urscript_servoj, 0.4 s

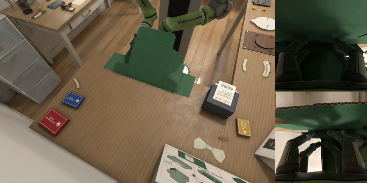R joints -47 -43 10 113 102 55 155, 383 -111 849, 90 0 -45, 0 100 0, 33, tips 18 -24 147, 18 25 147, -18 9 145, -18 -6 145. L joints -46 -22 8 104 117 64 134, 452 26 830, 83 -1 -56, 0 100 -1, 70, tips 18 43 147, 18 -43 147, -18 -42 147, -18 42 147. Torso joints 749. Base. Camera 946 219 1463, -45 -27 -85, -44 90 -6
servoj([-0.8208, -0.7527, 0.1747, 1.9652, 1.7827, 0.9542, 2.7005]) # right
rq_move(188) # right
set_thumb([0.018, -0.024, 0.147]) # right
set_index([0.018, 0.025, 0.147]) # right
set_middle([-0.018, 0.009, 0.145]) # right
set_ring([-0.018, -0.006, 0.145]) # right
servoj([-0.7987, -0.3796, 0.1330, 1.8174, 2.0337, 1.1147, 2.3384]) # left
rq_move(114) # left
set_thumb([0.018, 0.043, 0.147]) # left
set_index([0.018, -0.043, 0.147]) # left
set_middle([-0.018, -0.042, 0.147]) # left
set_ring([-0.018, 0.042, 0.147]) # left
set_torso([0.749])
set_base([0.000, 0.000, 0.0000])

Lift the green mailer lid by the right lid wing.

servoj([-0.5545, -0.7766, 0.4161, 2.0725, 2.3053, 1.1204, 1.9534]) # right
set_index([0.018, 0.024, 0.147]) # right
set_middle([-0.018, 0.004, 0.143]) # right
set_ring([-0.018, 0.002, 0.142]) # right
servoj([-0.7996, -0.3722, 0.1250, 1.7991, 2.0335, 1.1150, 2.3486]) # left
rq_move(112) # left
set_thumb([0.020, 0.039, 0.147]) # left
set_index([0.018, -0.047, 0.148]) # left
set_middle([-0.018, -0.043, 0.147]) # left
set_ring([-0.018, 0.043, 0.147]) # left
set_base([0.000, 0.000, -0.0002])
